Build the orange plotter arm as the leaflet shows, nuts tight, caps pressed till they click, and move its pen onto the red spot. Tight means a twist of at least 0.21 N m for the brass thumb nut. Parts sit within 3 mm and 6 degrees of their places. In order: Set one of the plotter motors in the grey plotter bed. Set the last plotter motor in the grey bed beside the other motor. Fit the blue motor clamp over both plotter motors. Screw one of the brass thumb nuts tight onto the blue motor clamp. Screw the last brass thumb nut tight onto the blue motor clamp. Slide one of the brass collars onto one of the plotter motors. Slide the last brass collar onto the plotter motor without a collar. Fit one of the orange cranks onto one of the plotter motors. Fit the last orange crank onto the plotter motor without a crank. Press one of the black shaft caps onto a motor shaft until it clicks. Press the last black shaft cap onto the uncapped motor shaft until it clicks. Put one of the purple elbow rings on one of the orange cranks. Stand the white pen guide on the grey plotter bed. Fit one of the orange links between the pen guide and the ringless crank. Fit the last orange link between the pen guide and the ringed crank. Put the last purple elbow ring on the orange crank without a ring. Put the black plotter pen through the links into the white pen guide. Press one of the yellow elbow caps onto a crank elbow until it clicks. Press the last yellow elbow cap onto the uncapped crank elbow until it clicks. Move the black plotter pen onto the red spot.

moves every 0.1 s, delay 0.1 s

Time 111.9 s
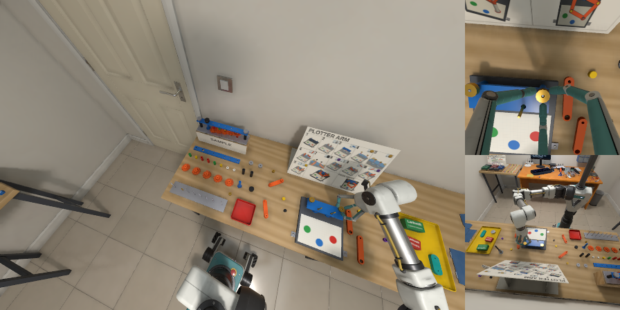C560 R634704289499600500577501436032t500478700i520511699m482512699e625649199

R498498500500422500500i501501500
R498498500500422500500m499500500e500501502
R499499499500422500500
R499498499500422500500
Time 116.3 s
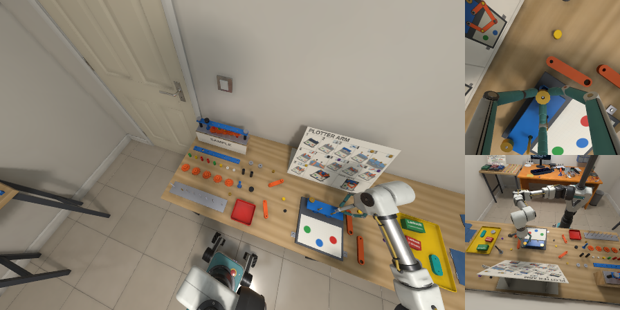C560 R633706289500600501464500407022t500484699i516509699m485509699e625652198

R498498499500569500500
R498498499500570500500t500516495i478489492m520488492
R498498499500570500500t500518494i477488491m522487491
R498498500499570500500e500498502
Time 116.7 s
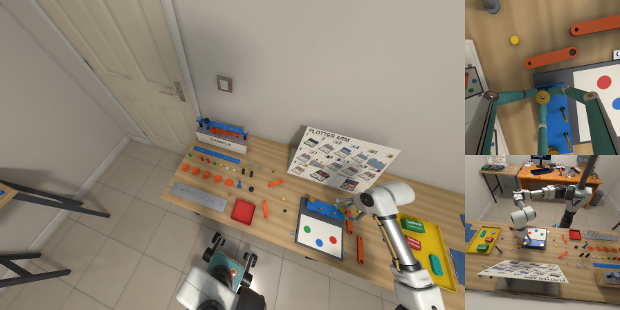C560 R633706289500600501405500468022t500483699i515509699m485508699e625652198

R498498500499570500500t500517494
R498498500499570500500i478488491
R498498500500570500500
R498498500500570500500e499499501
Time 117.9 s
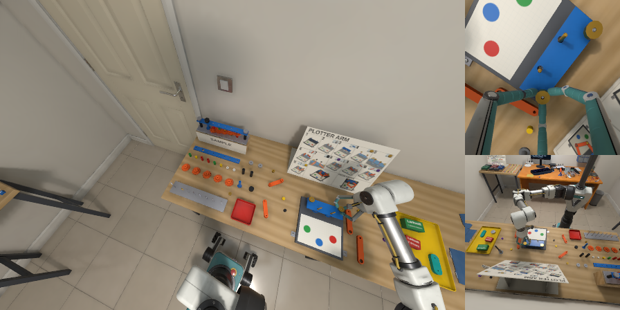C560 R634706289499600499543501590022t500483699i515509699m485508699e625651200

R498498500500570500500
R498498500500570500500
R498498500500571500500
R498498500500571500500e500499499
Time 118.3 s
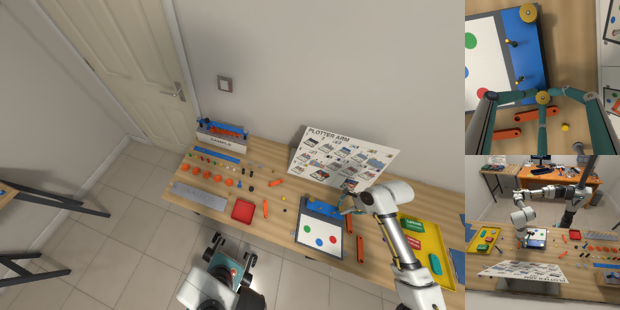C560 R633706289499600500590501543022t500484698i515509699m485509699e625650199

R499498500500570500500
R499498500500570500500t500514496i481490493m519488492
R499498500500570499500
R499498500500570499500e500499500
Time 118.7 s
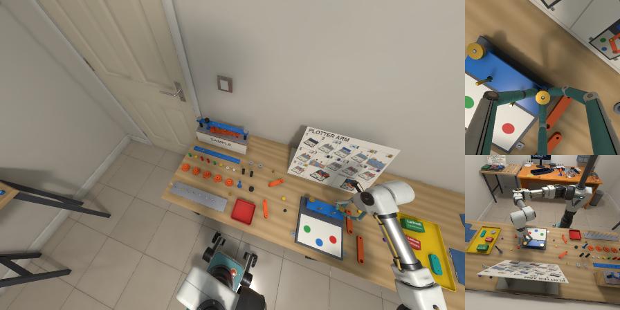C560 R633706289499600500594501466022t500484699i515509699m485509699e625650199

R498498500500570500500i482490493m519489492
R499498500500559500500t500511497i486492495m515491495
R499498500500538500500
Rt500510497m514491495
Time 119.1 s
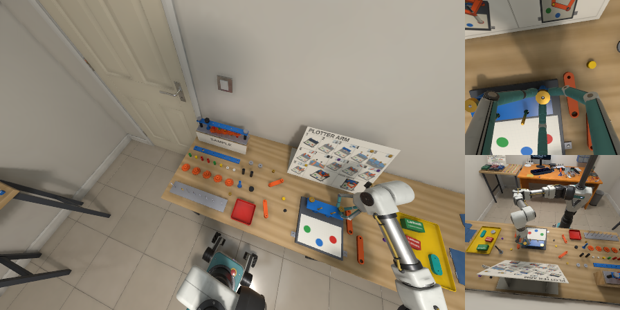C560 R634706289499600500545501410022t500483699i515509699m485509699e625650199

Ri486493495
hold
Rt500510497i487493495
Rt500507498i490495497m510494496
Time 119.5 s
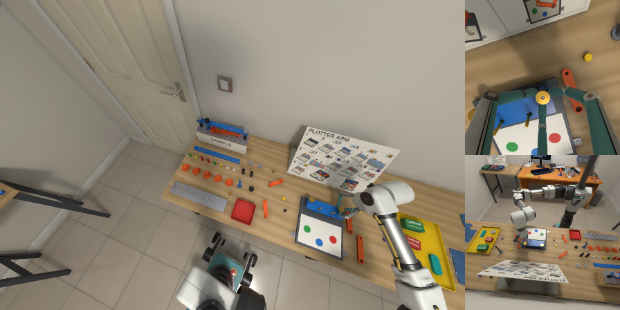C560 R634706289499600500540501408023t500483699i516509699m484509699e625650199

R499497499t500502499i497498499m504498499
R499496499t500499500i501500500m499500500
R499494499500496500500t500499500i501501500m499501500
R498493500500489500500t500499500i501501500m499501500
R498494500500469500500t500498500i502501500m498501500
R498496499500448500500t500495500i504502500m496503500e500499501
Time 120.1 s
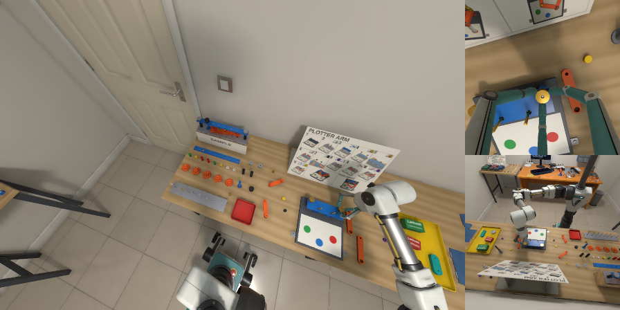C560 R634705289499600500546501411027t500481699i517510699m483510700e625650199

R499498499500433500500t500495500i504502500e500500501
R499498499500426500500t500496500m497502500
R499498499500423500500
R499499500500422500500
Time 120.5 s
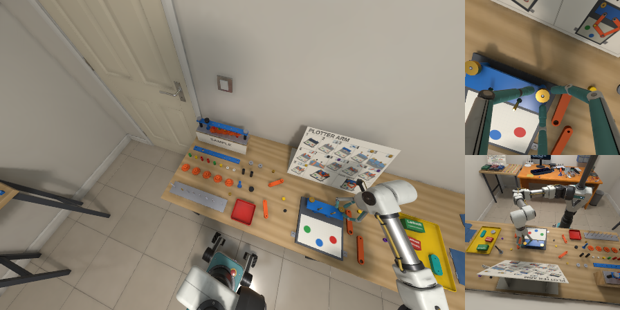C560 R634704289499600500593501464037t500475699i521513699m479513700e625649199

R499499500500422500500e500501501
R498498500500422500500
R498498500500422500500
R498498499500422500500
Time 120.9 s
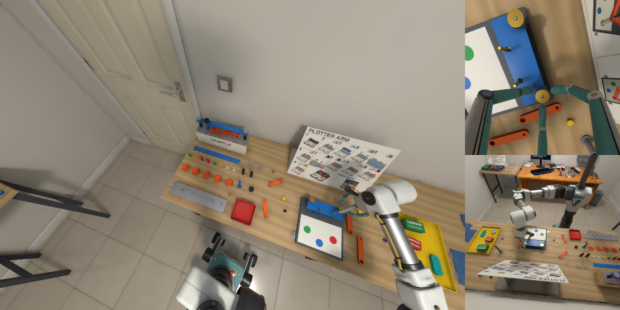C560 R633704289500600499588501548038t500475699i521513699m478513700e625650199

R499499499500422500500e500502501
R499498500500422500500
R499498500500422500500
R498498500500422500500e500501501
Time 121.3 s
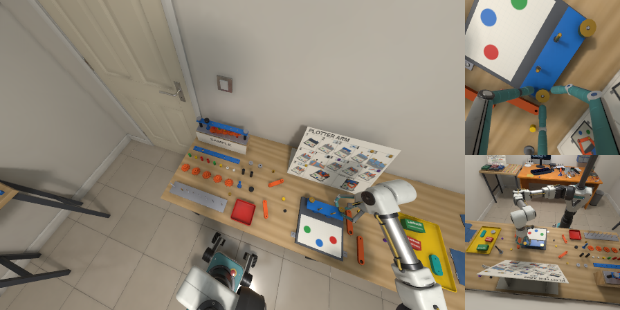C560 R634704289500600499520501598038t500475699i521513699m478513700e625650199

R498499499500423500500
R498499499500423500500
R498498499500422500500
R499498500500422500500e500501500
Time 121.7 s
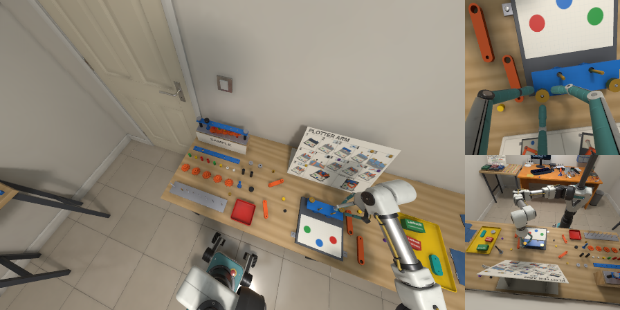C560 R633704289500600500438500579038t500475699i521513699m478513700e625650199

R499498500500422500500
R499498500500422500500
R498499499500422500500
R498499499500422500500e500501499
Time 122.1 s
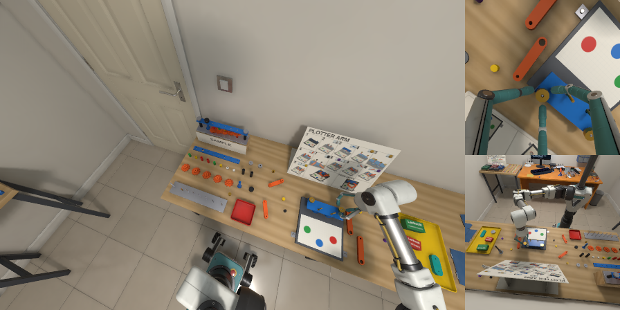C560 R633704289500600500400500492038t500475699i521513699m478513700e625651199

R499498499500422500500
R499498499501422500500
R499499500501422500500
R499500500501425500500e500502499
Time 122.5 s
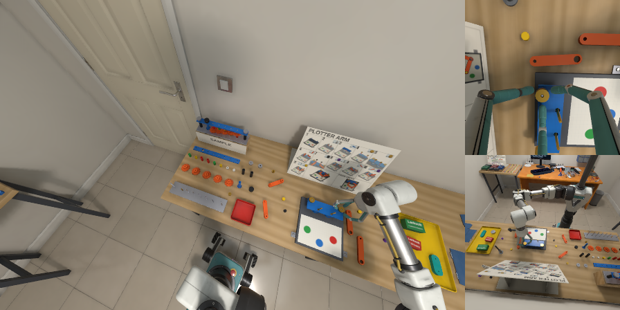C560 R633704289500600500433500426038t500475699i521513699m478513700e625651199

R498502499500439499500
R498502499500456499500
R498502499500474500500
hold
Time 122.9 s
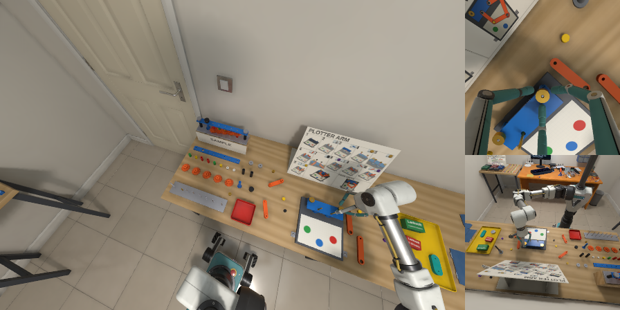C560 R634705289500600500492500400037t500475699i521513699m479512699e625652199

hold
R499498500
hold
hold
Rt500504500i497498500m504497500
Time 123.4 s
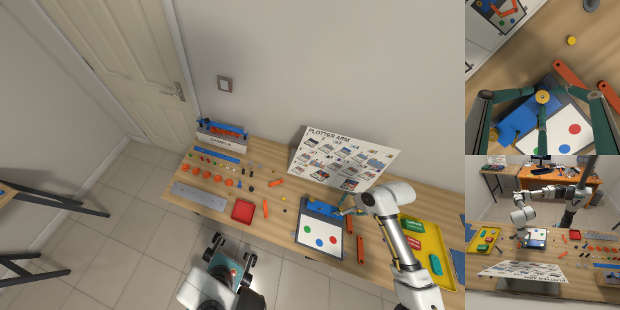C560 R634705289499600500499500400038t500475699i521513699m478513699e625652199

hold
Rt500504500i497498500m504497500
Rt500504500i497498500m504498500
Rt500504500i497498500
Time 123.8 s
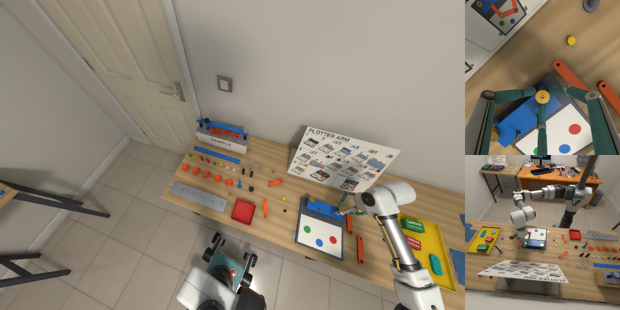C560 R634705289499600500499500400029t500479699i518511699m483510699e625652199

Rt500500501i499500500
Rt500505498i493496498m509495497
Rt500510496i487492495m515492494
Rt500512495i484491494m517490493
hold
Rt500510497m516491494
Rt500511497i485491494m517491493
R499498499500512499500
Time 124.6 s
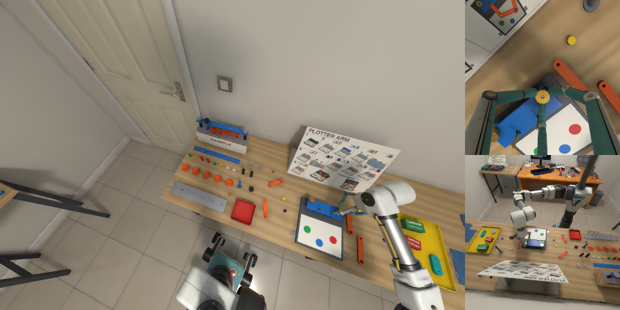C560 R633705289499600500499500400023t500483698i515509699m485508699e625652199

R499498500500533499500
R499498500500552499500t500512497i483491494m518490493e500499500
R499498500500563500500m518489493
R499498499500568500500t500512496i481491493
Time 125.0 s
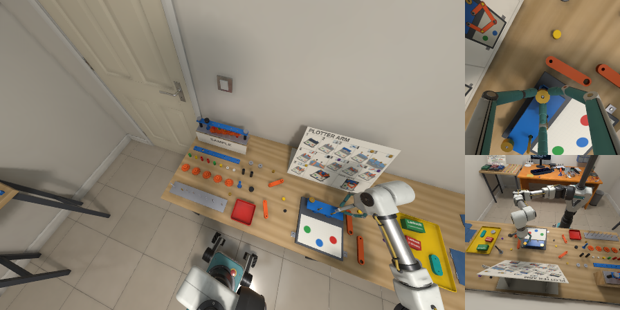C560 R633705289500600500463500407022t500483698i516508699m486509699e625652199

R499498499500569500500t500513496i480490493m519487492
R499499499500570500500t500514495i479490492m520487491e500499501
R499499499500570500500
R499498499500570500500t500515495m521487491
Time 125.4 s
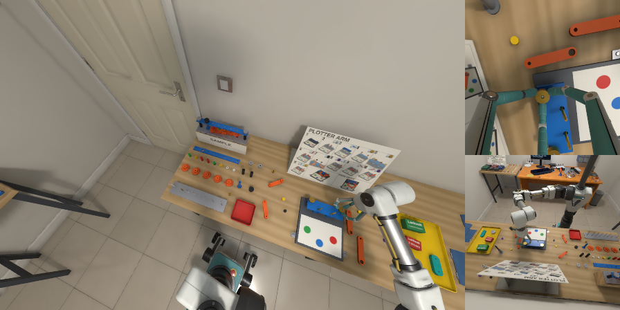C560 R633705289500600500409500459022t500483698i515509698m486508699e625652198

R498498499500570500500i479489491
R498498499500570500500i478489491m522486490e500499502
R498498499500570500500t500515495m523486490
R498498500500570500500
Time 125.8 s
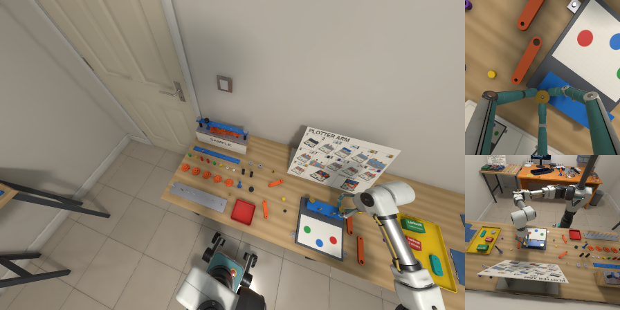C560 R633705289500600500406500535022t500483698i515509698m485508699e625651198

R498498500500570500500
R498498500499571500500e499499503
R498498499500571500500
R498498499500570500500
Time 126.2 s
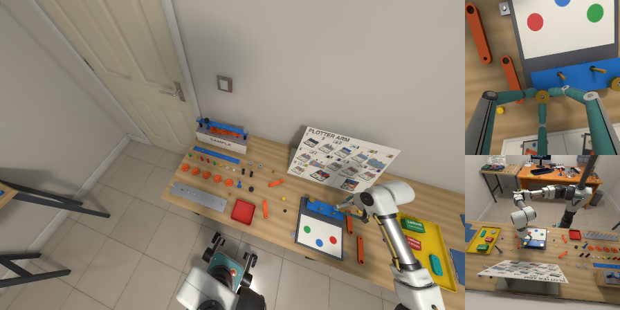C560 R634706289500600499458501591022t500483698i515509698m485508699e625651199

R498499499500570500500
R498499500500570500500e500499500
R498498500500570500500
R498498500500570500500
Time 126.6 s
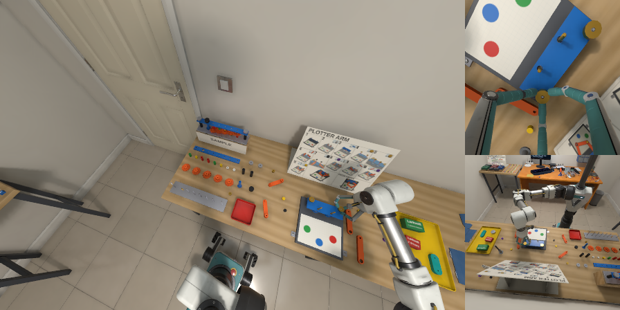C560 R634706289500600500544500590022t500483698i515509698m485508699e625651199

R498498500500570500500
R498498500500570500500e500499500
R498499500500570500500
R498498500500570500500
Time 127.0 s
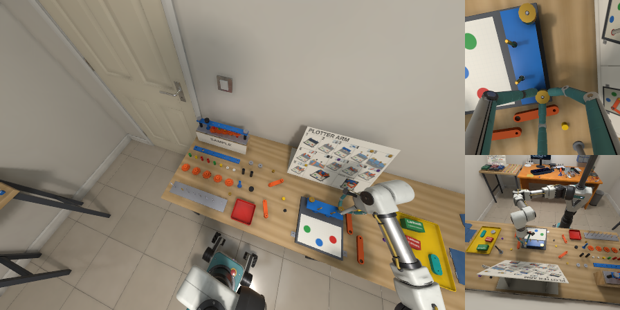C560 R634706289499600499591501542022t500483698i515509698m485508699e625651199

R498499500500570500500
R498499500500570500500e500499499
R498499500500570500500
R499498500500570500500
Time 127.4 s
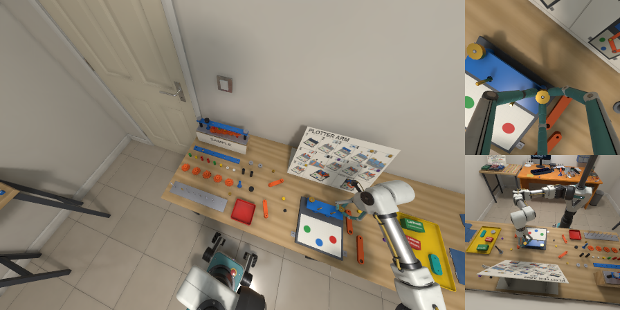C560 R633706289499600500594501466022t500483698i515509698m485508699e625651199

R499499500500570500500
R499499500500559499500
R498498500500538499500
hold
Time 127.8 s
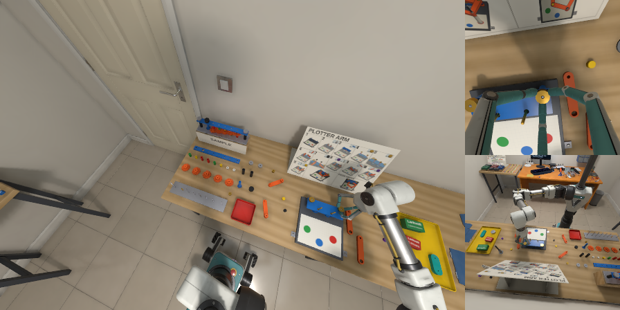C560 R634706289499600500548501412022t500483698i515509698m485508699e625651199

hold
Ri477488491
hold
Rt500511497i482491493m517489493
R499497499t500504499i494497498m506496498
R499496499t500499500i501500500m499500500e500497499
